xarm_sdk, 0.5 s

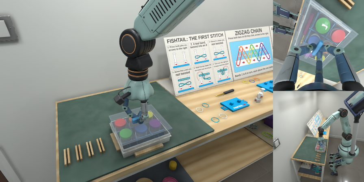R 343 158 87, -4 1 -100, 100 0 -4, 7, tips 0 -15 146, 6 7 143, -6 7 143. Base. Camera -40 334 440, 79 -35 -51, -41 -91 0
arm.set_servo_cartesian([343.1, 157.7, 86.6, -177.6, -0.4, 90.0])
arm.set_gripper_position(42)
arm.move_thumb(0.0, -15.5, 145.9)
arm.move_index(6.4, 7.1, 143.0)
arm.move_middle(-6.5, 7.0, 143.3)
base.move(0.0, 0.0, 0.0)

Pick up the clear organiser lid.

arm.set_servo_cartesian([343.4, 157.8, 74.0, -177.6, -0.4, 90.0])
arm.set_gripper_position(0)
arm.move_thumb(0.0, -0.3, 137.9)
arm.move_index(-4.7, -2.7, 135.1)
arm.move_middle(5.3, -3.7, 134.4)
base.move(-0.1, 0.0, 0.0)
